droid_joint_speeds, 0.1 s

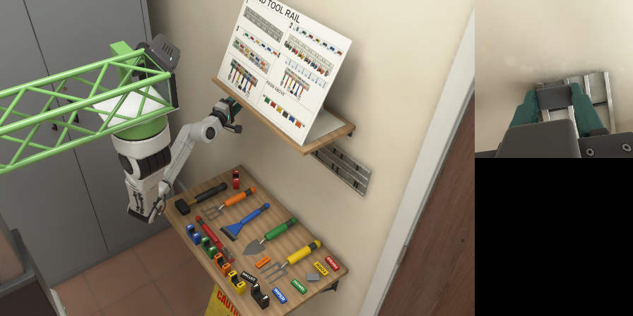R joints -99 19 66 104 -43 -18 -68, 846 319 397, 93 35 9, -9 0 100, 45. Torso joints 594. Base. Camera 54 -841 1375, 41 61 -68, 83 -56 0

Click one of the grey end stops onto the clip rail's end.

[-0.01, 0.36, 0.09, -0.05, -0.32, -0.29, -0.01, 0.63, -0.001, 0.000, 0.000, 0.00]
